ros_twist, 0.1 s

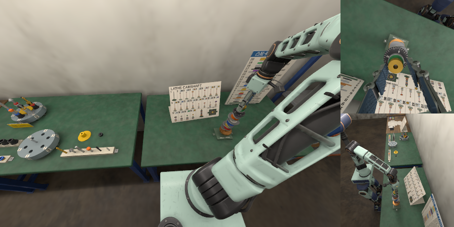R 408 -304 341, -1 0 -100, -59 81 0, 46. Base. Camera -4 131 805, 62 -4 -78, -6 -100 0

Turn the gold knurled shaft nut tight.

twist: {linear: {x: 0.002, y: 0.005, z: -0.001}, angular: {x: 0.00, y: 0.00, z: 2.03}}
gripper: {position: 0.046}
cmd_vel: {linear: {x: 0.000, y: 0.000}, angular: {z: 0.00}}
